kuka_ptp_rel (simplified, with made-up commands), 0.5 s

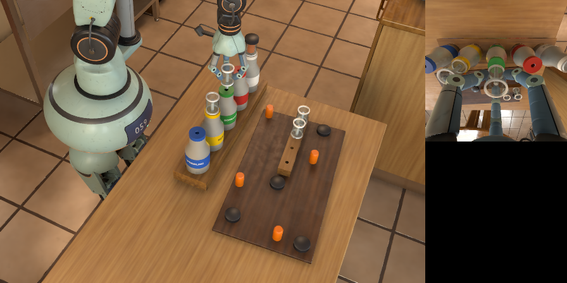R joints -24 5 128 -3 43 -34, 321 143 251, 0 0 -100, 50 87 -1, 31, tips 0 -23 147, 20 12 147, -22 12 147. Torso joints 318. Base. Camera 725 -801 1145, -28 59 -76, 90 44 1

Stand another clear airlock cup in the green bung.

PTP_REL {A1 0.05, A2 2.51, A3 1.17, A4 -0.32, A5 -3.46, A6 0.35}
GRIP(16.5)
SET_index({index_x 1.3, index_y -1.1, index_z 0.0})
